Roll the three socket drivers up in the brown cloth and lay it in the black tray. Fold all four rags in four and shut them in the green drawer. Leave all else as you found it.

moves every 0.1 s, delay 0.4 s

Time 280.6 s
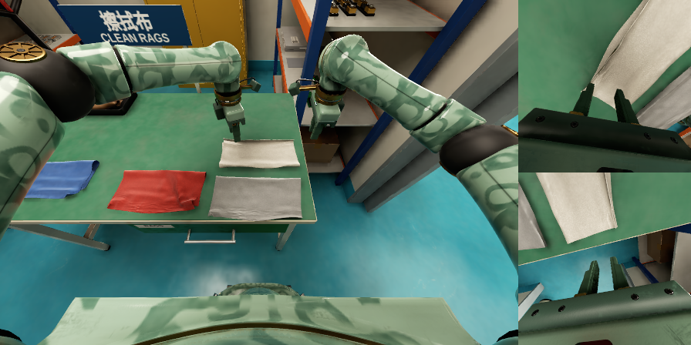C556 R545599350500600507500493600022e592558297 L479604354500600499540499408043e428534305 E500556

R523498480503500500500 L511499495501483500500
R523499480504500500500 L510500495500483500503
R522500479504500500500 L509501495500483500500
R522499478504500500503 L509501495500483500504
R522500477504500500500 L510502495500483499500e509494500
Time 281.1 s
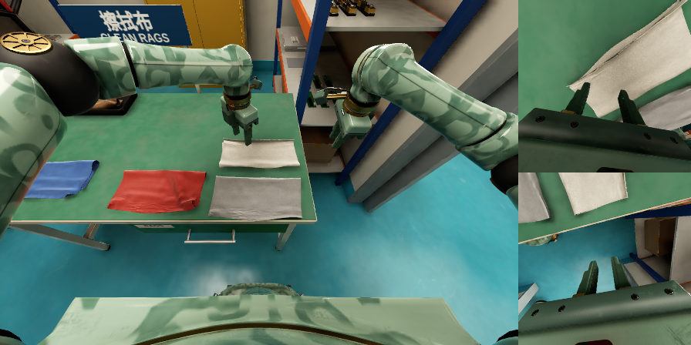C556 R558597340500599514500486599025e609558287 L485604351500600500567500426052e432532306 E500556

R522500476504501500500 L510503496500483499503
R521500475504501500500 L509504496500483500500
R521500475504500500500 L508504496500483500503
R520501474504500500500 L508505496500484500500
R520502473504500500500 L508505496500484500504
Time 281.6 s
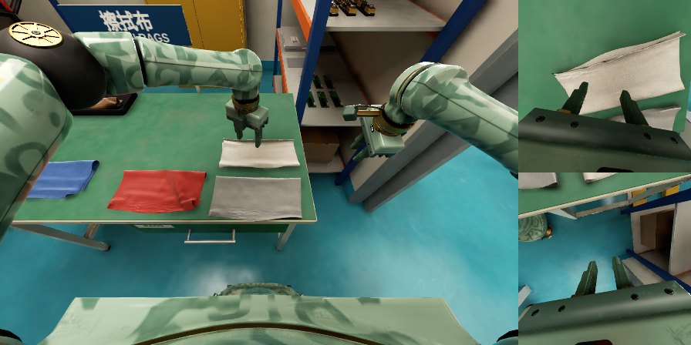C556 R570597328500598522500478598028e623557272 L491605349500600500588500452062e436530306 E500556

R520502473504500500500 L508506496500483500500
R519502473504500500500 L508506497500483500500
R515501478503500500500 L506504498500487500500
R510501485502500501500 L504503498500491499500
R505501493
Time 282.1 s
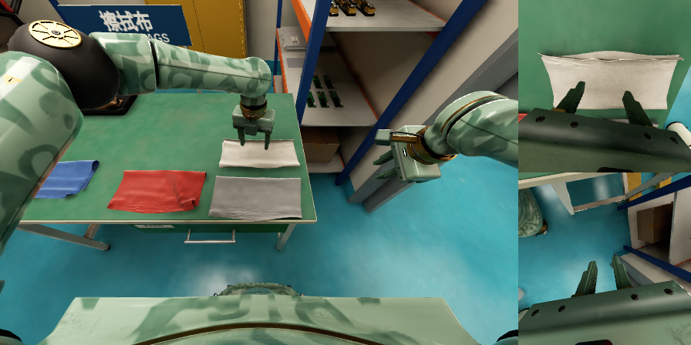C556 R581597314500595530500470595028e634551252 L495608347500600500598500482069e441529306 E500556

R501500497500500500500 L500500500500499500500
hold
hold
L500503499
L500506499
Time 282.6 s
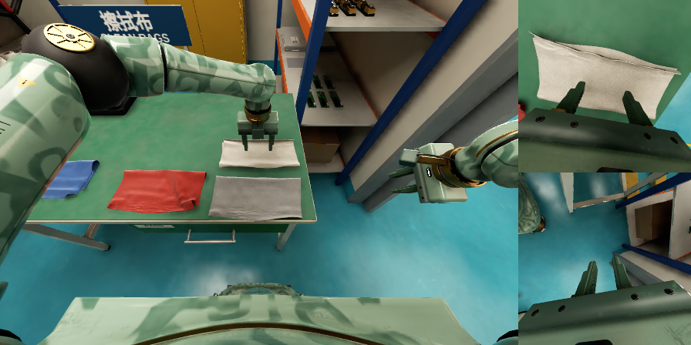C556 R587598306500594534500466594028e638539237 L498610346501600500600499500069e444530306 E500556

L500510499
L500512499
L500510499501500500500
L500506499
L500503499
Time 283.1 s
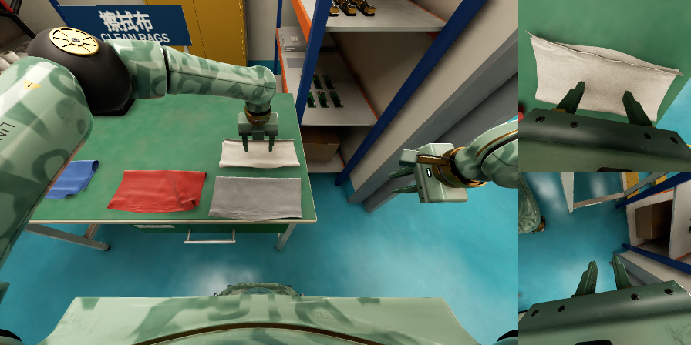C556 R587598305500594534500466594028e638539237 L498612346500600500600500500069e444530306 E500556

L500501500
hold
hold
hold
L500501499
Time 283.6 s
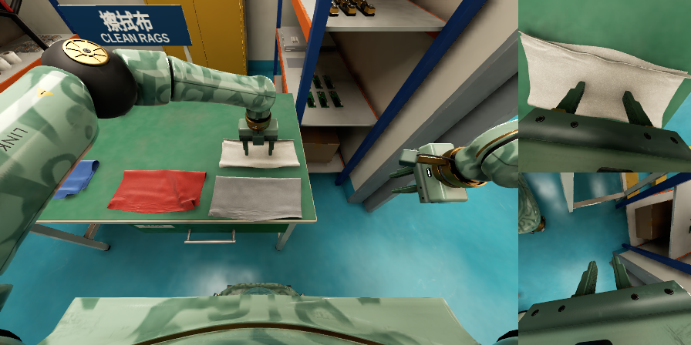C556 R587598306500594534500466594028e638539237 L498616346500600501600500500069e445533306 E500556

L500502499
L500503499
L500503500
L499503500
hold
hold
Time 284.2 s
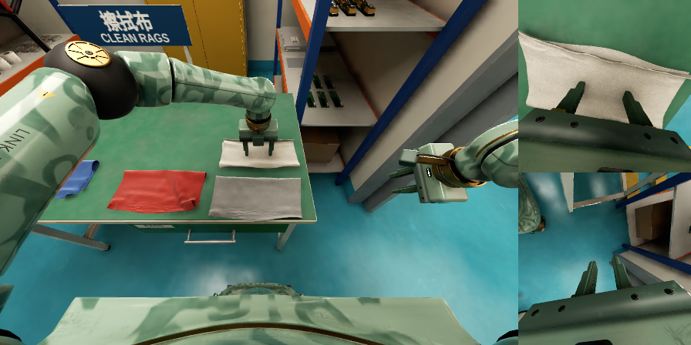C556 R587598305500594534500466594028e638539237 L498617346500600500600500500069e445534306 E500556

L500503500500500500496
hold
L500502500
hold
hold
hold
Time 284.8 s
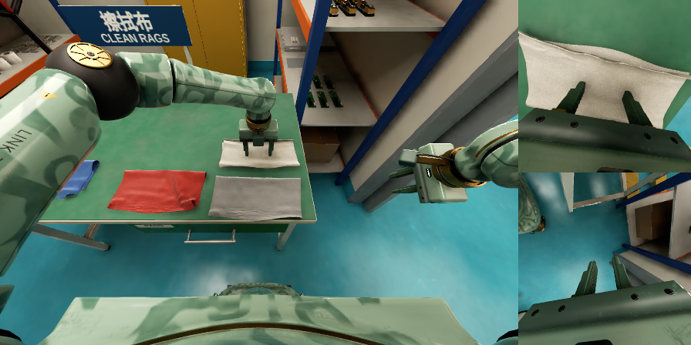C556 R587598306500594534500466594028e638539237 L498617346500600501600500500065e445534306 E500556

hold
hold
L499503499
hold
hold
L500502500
hold
hold
L499503500
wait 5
L500502499500500500494
hold
L499503500
hold
L499503500500500500495
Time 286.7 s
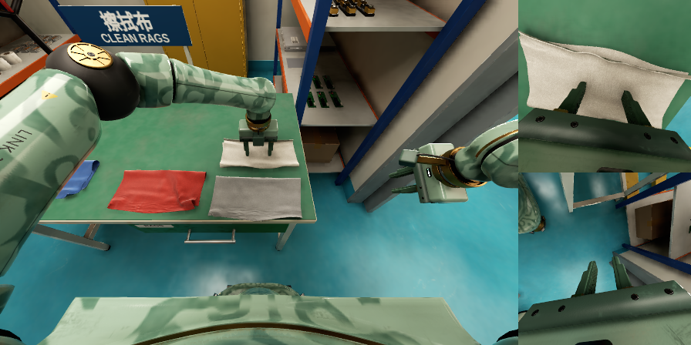C556 R587598306500594534500466594028e638539237 L498617346500600501600500500065e445534306 E500556

hold
L500502500500500500495
hold
L500503499
hold
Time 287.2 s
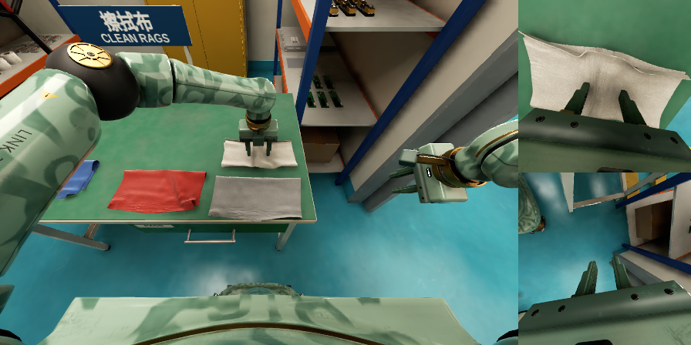C556 R587598306500594534500466594028e638539237 L498617346500600501600500500054e445534306 E500556

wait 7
L500502500
hold
L500503499
hold
hold
hold
hold
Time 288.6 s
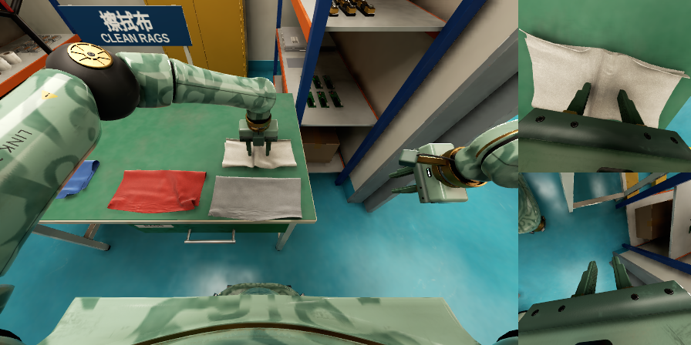C556 R587598306500594534500466594028e638539237 L498617346500600501600500500049e445534306 E500556

hold
hold
hold
L500502500
hold
L500503499
hold
hold
hold
hold
L500502499
hold
hold
hold
L499503500
hold
hold
L500502499
hold
hold
L500503499
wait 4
L499502500
hold
hold
L500503499
hold
hold
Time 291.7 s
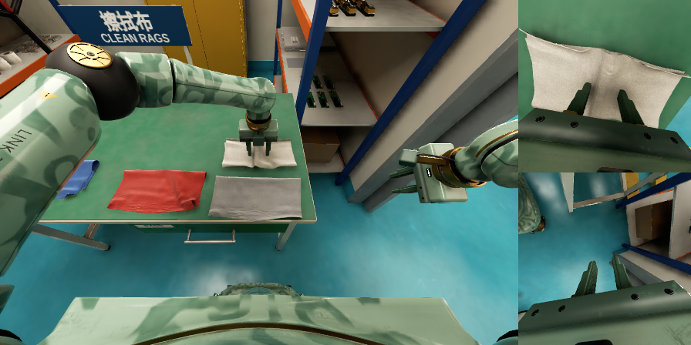C556 R587598306500594534500466594028e638539237 L498617346500600501600500500049e445534306 E500556

hold
L500502499500500500494
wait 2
L499503500
L499503500500500500495
hold
L500502500500500500494
hold
L500503499500500500495
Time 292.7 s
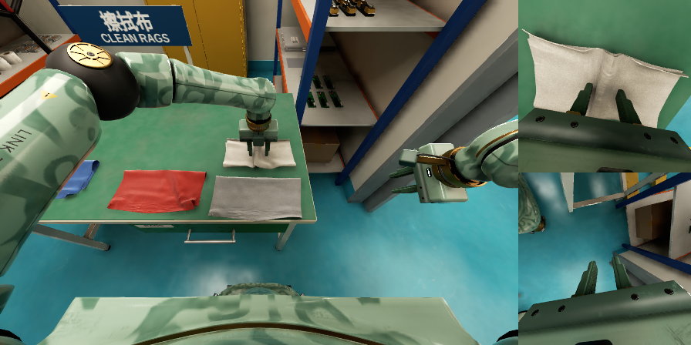C556 R587598306500594534500466594028e638539237 L498617346500600501600500500038e445534306 E500556

hold
L499502499500500500494
hold
L500503500499500500495
hold
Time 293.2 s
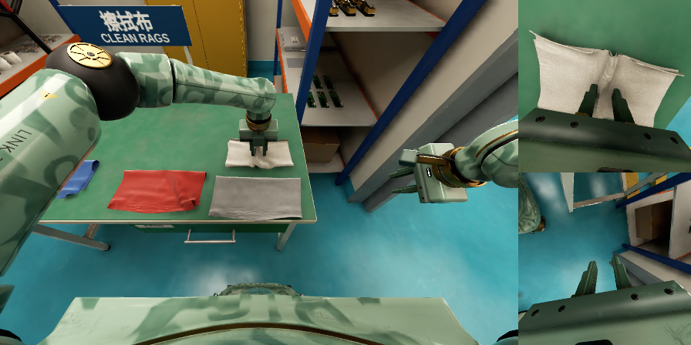C556 R587598306500594534500466594028e638539237 L498617346500600501600500500028e445534306 E500556

L499503500500500500494
hold
L499502499500500500494
L499503499500500500494
L500503500500500500495
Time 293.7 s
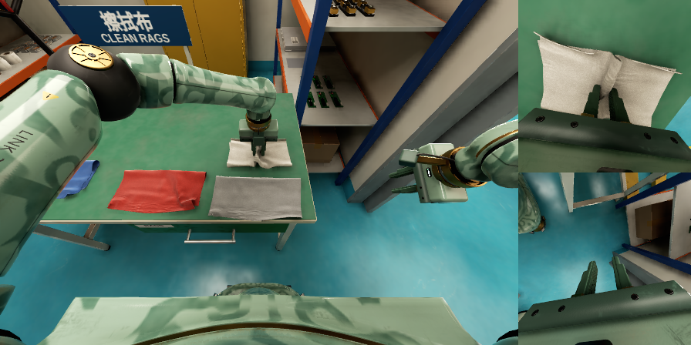C556 R587598306500594534500466594028e638539237 L498617346500600500600500500013e445534306 E500556

hold
L500502499
hold
L500503500
hold
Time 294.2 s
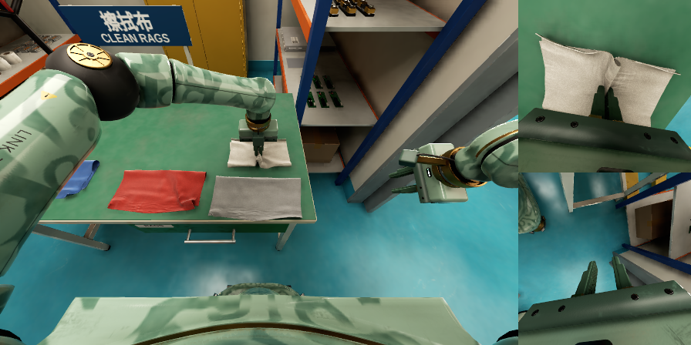C556 R587598306500594534500466594028e638539237 L498617346500600501600500500003e445534306 E500556

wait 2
L500495499
L499487499
L499477500
L499470499
L499467500
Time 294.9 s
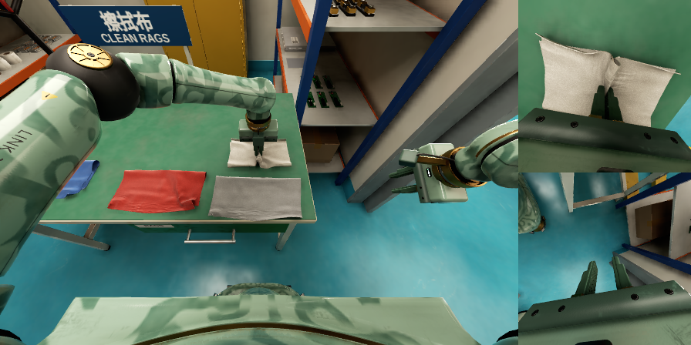C556 R587598306500594534500466594028e638539237 L498617346500600500600500500003e445534306 E500556

L499468499
L497469497499500501500
L494469495
L492470493
L490471491e486477493
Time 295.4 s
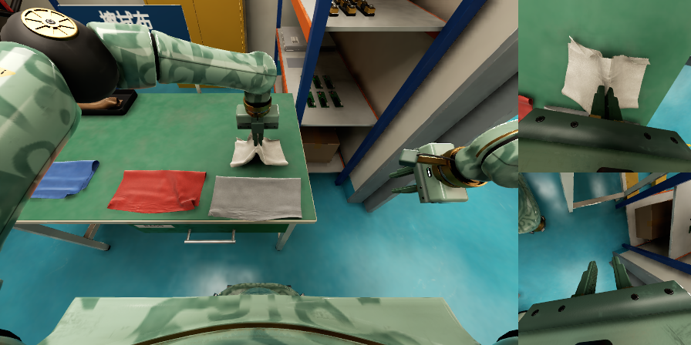C556 R587598306500594534500466594028e638539237 L497603346500600501600500500003e442527306 E500556

L488473488e486477493
L487475487e484480493
L489480489e487486494
L492487493e491490495
L496494496
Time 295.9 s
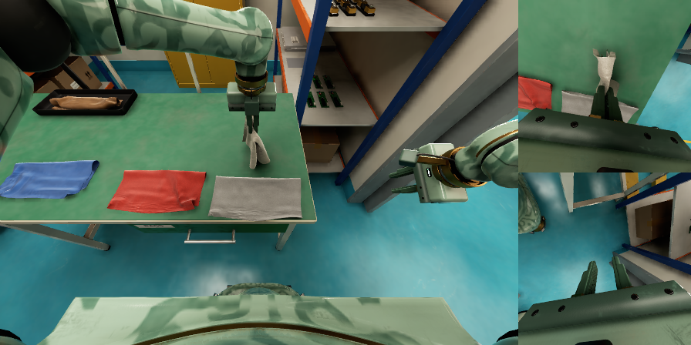C556 R587598306500594534500466594028e638539237 L494587343500600501600500500003e437515303 E500556

hold
hold
hold
hold
hold
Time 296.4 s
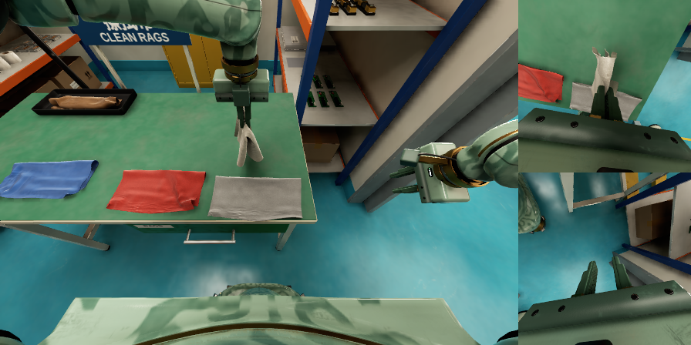C556 R587597305500594534500466594028e638539236 L489579338500600500600500500003e431508300 E500556

L500499499
hold
hold
hold
hold
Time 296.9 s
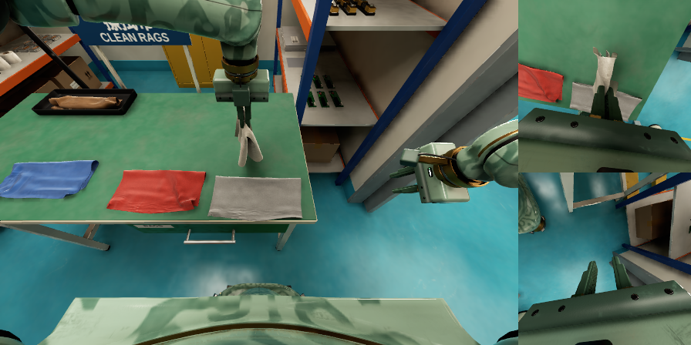C556 R587597305500594534500466594028e638539236 L489579338500600500600500500003e431508300 E500556

hold
hold
hold
hold
hold
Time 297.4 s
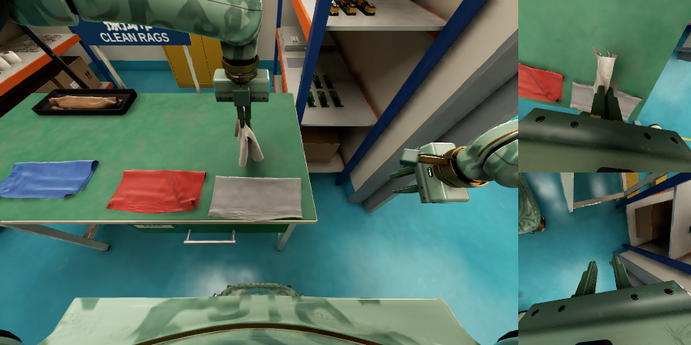C556 R587597305500594534500466594028e638539236 L489579338500600500600500500003e431507300 E500556

hold
hold
hold
B498504500
B494510500
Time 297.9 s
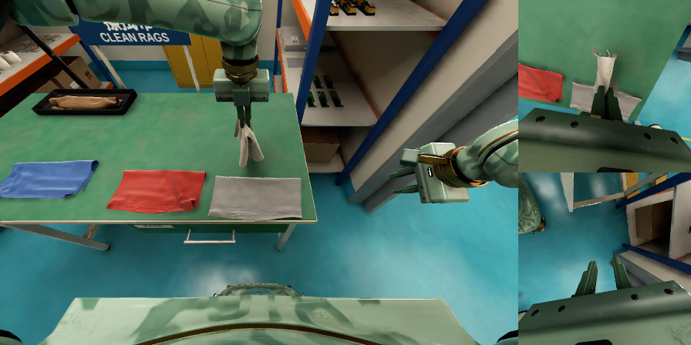C556 R587597305500594534500466594028e638539236 L489579338500600500600500500003e431507300 E500556

B490517500
B486524499
B482530499
B478536499
B476540500
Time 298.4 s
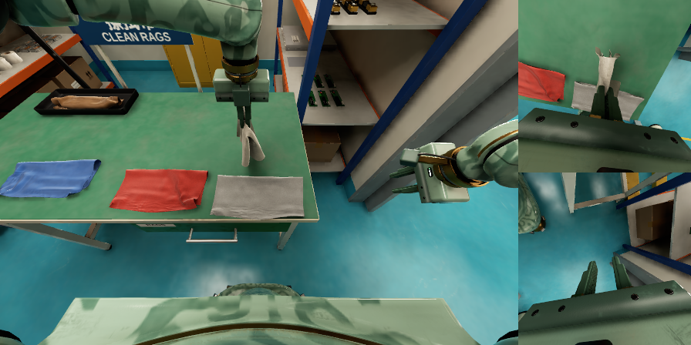C556 R587597305500594534500466594028e639539237 L489579338499600500600501500003e432507300 E500556

L499499499 B474544500
B472547499
B471549499
B470550499
B470550499
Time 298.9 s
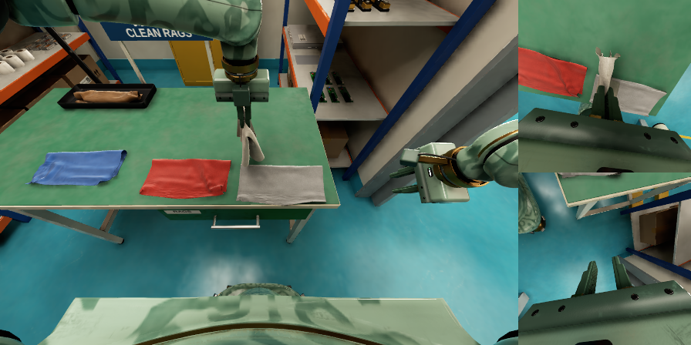C556 R587597305500594534500466594028e641539238 L489579338499600500600501500003e434507301 E500556

B471549499
B473546500
B475542500
B477538499
B480534499
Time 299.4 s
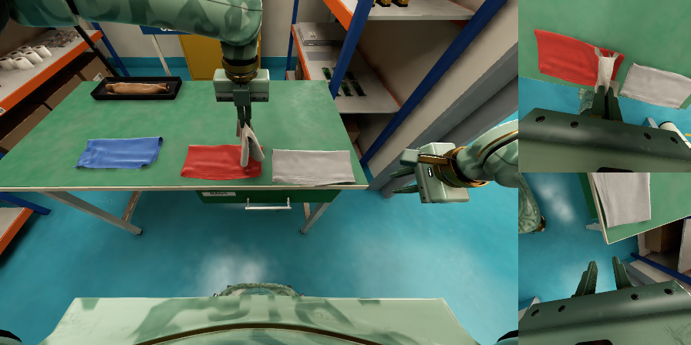C556 R587597305500594534500466594028e641539238 L490579338500600500600500500003e434508301 E500556

B483528500
B487521500
B491515500
B496508500
hold
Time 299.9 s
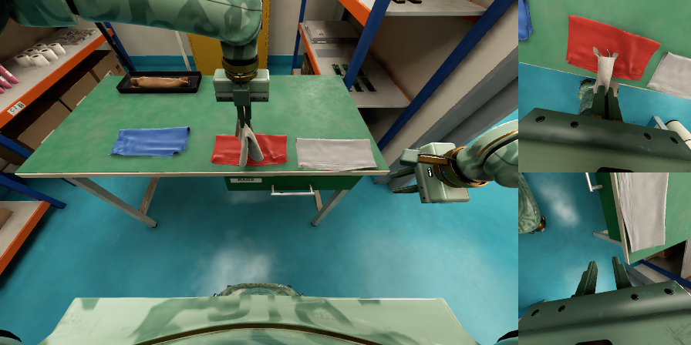C556 R587597305500594534500466594028e640539238 L490578338500600500600500500003e433508301 E500556

hold
hold
hold
hold
hold
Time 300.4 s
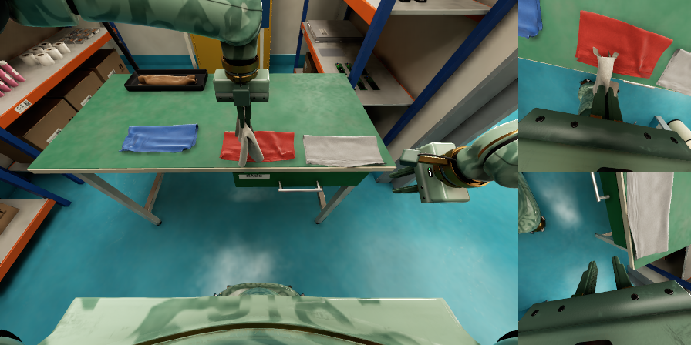C556 R587597305500594534500466594028e638539236 L490579338500600500600500500003e431507300 E500556

hold
hold
hold
hold
hold
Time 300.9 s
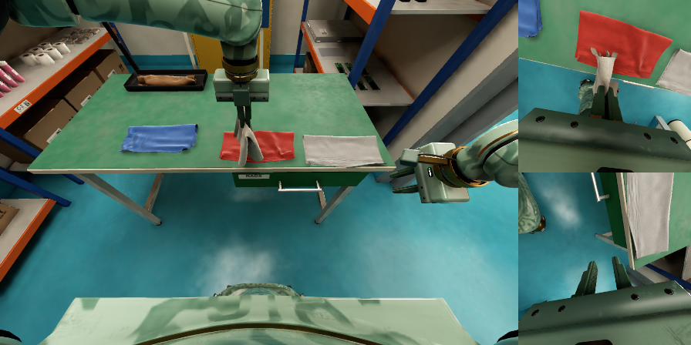C556 R587597305500594534500466594028e638539236 L490579338500600500600500500003e431507300 E500556

hold
hold
hold
hold
hold
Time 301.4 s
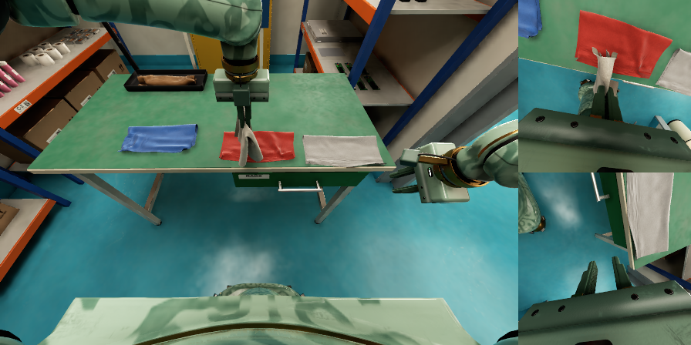C556 R587597305500594534500466594028e638539236 L490579338500600500600500500003e431507300 E500556

hold
hold
hold
hold
hold
hold
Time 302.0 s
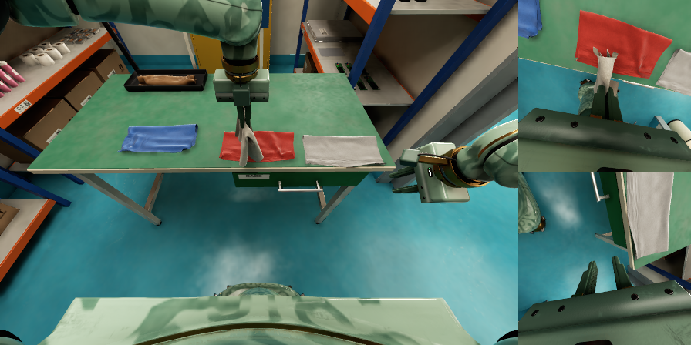C556 R587597305500594534500466594028e638539236 L490579338500600500600500500003e431507300 E500556

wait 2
R499500500
R494506502501499501500
R488512504502499502500
R481519507504499504500
R476524509505498505500
R474526509505498505500
R474526509505498505500
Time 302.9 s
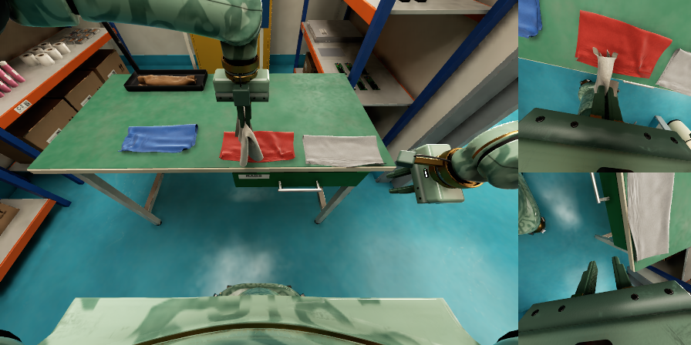C556 R585599306499594535500465594028e638540237 L490579338500600500600500500003e431508300 E500556

R474526509505497505500
R474526509505497504500
R474525510507497505500
R474525510509497505500
R475525510511497505500
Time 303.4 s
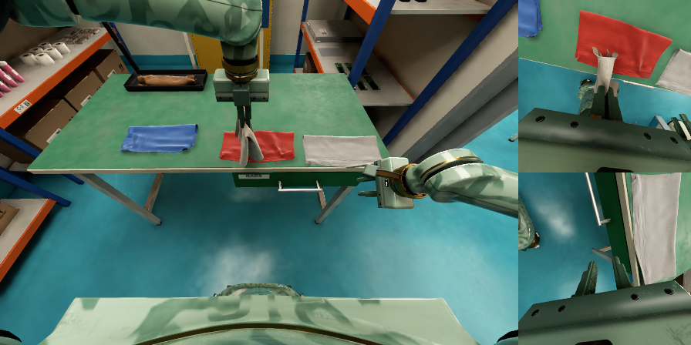C556 R572613311489590542500457590028e636551245 L490579338500600500600500500003e431507300 E500556

R474525510513497506500
R474524510513496506500
R475523509513496505500
R480518507511497504500
R487512504507498503500
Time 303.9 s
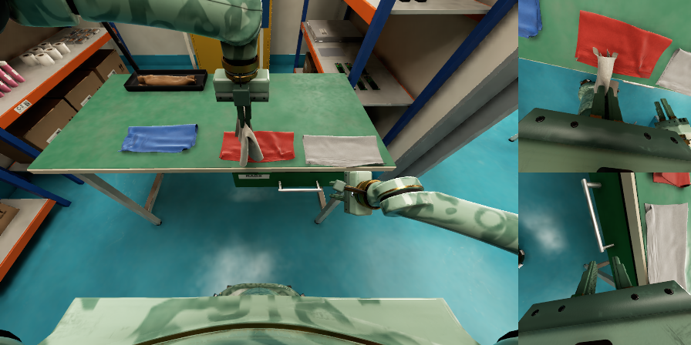C556 R558627317478581555499444583028e630567249 L490579338500600500600500500003e431507300 E500556

R494506502504499502500
R498502501
hold
hold
R498502503
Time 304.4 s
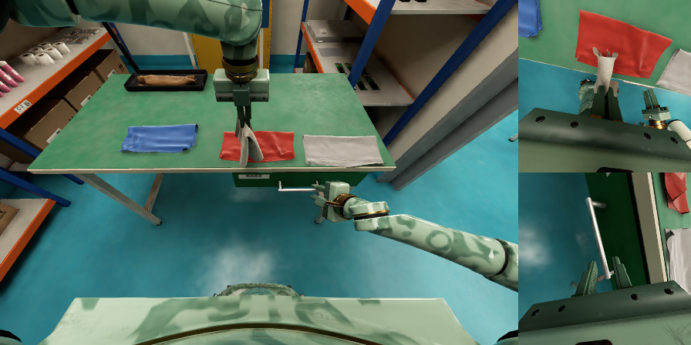C556 R548637321469568567499430571028e623581247 L490579338500600500600500500003e431507300 E500556

R495506506
R492510510
R491512511
R492510509
R494506506
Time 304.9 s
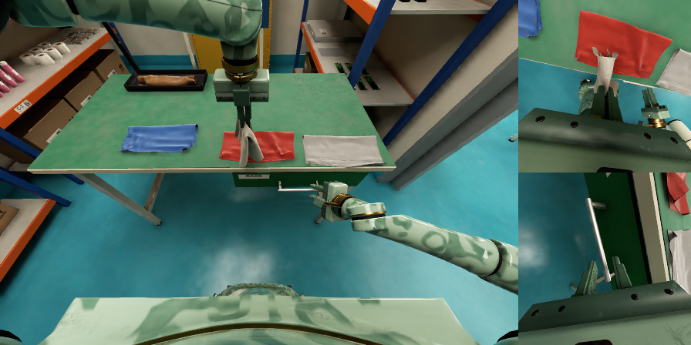C556 R547638322469567567500429571028e622582247 L490579338500600500600500500003e431508300 E500556

R497503503
hold
hold
hold
R500500499500500500472
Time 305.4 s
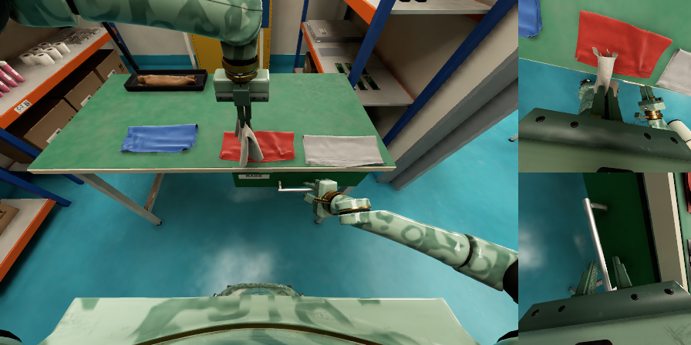C556 R543643327468567567500429571028e617587250 L490579338500600500600500500003e431507300 E500556

hold
R500498501
hold
hold
hold
R500498499
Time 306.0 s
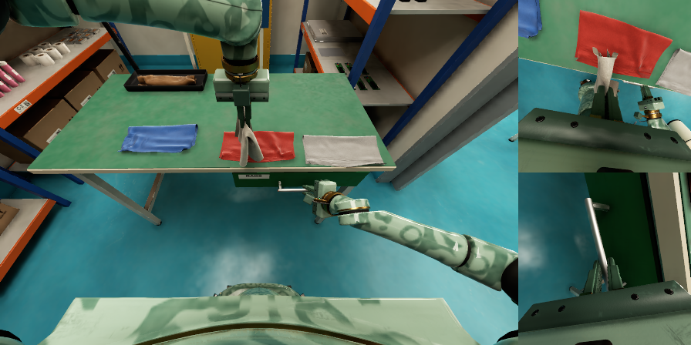C556 R543644326468567567499429571011e617587251 L490579338500600500600500500003e431508300 E500556

R500498494
R500498487
R500498479
R500498474
R500498473
R500498473
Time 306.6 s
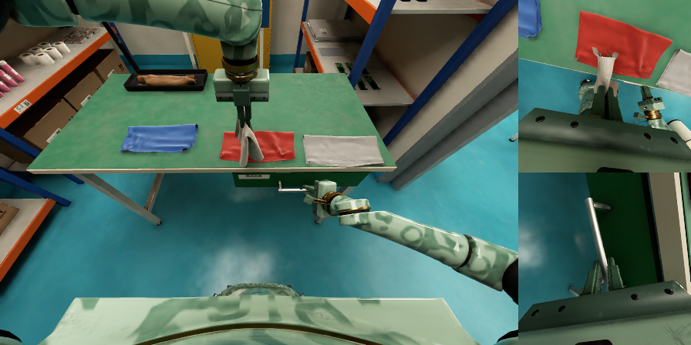C557 R543644325469567567498429571011e617587250 L490579338500600500600500500003e431507299 E500556

R500498473499502501500
R500498473
R500498474
R500498474
R500498473
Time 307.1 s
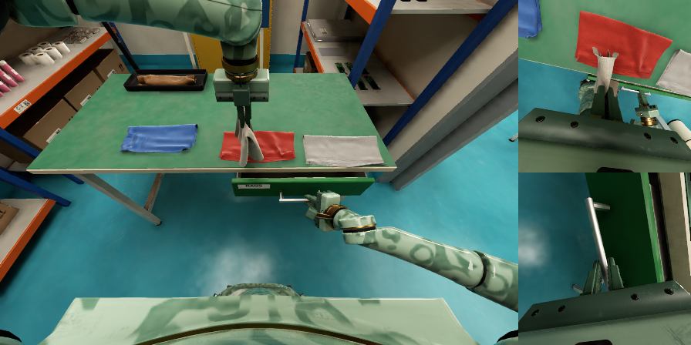C557 R543644315469567567498429570011e619587243 L490579338500600500600500500003e431507299 E500556

R499498472
R499498473499502502500
R499498473
R499498473
R499498473
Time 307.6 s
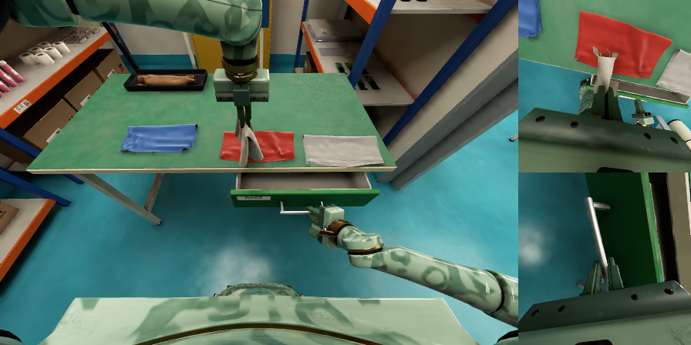C557 R543644304469567567498429570011e621586237 L490579338500600500600500500003e431507299 E500556

R499498473
R499498473
R499498473
R499498475499502503500
R498498479
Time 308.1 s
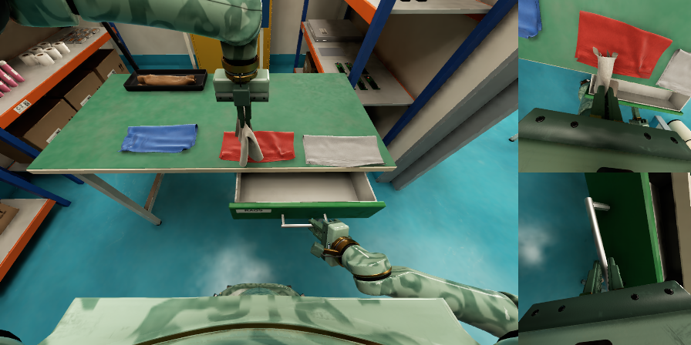C557 R543644293470567568498429570012e623585230 L490579338500600500600500500003e431507299 E500556

R498498485
hold
hold
hold
hold
